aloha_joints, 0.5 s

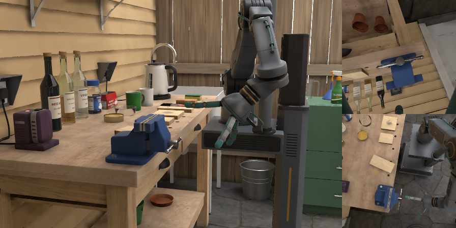R joints -106 42 91 -74 76 63, 90 560 967, 71 14 -69, 39 75 54, 142, tips 0 -108 127, 96 55 129, -92 53 133. Torso joints 494. Camera -100 1651 1240, 26 -95 -19, -96 -27 -1
[-1.844, 0.729, 1.585, -1.291, 1.332, 1.101, 1.00, 0.000, -0.108, 0.127, 0.096, 0.055, 0.129, -0.092, 0.053, 0.133, 0.494]

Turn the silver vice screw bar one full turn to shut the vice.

done
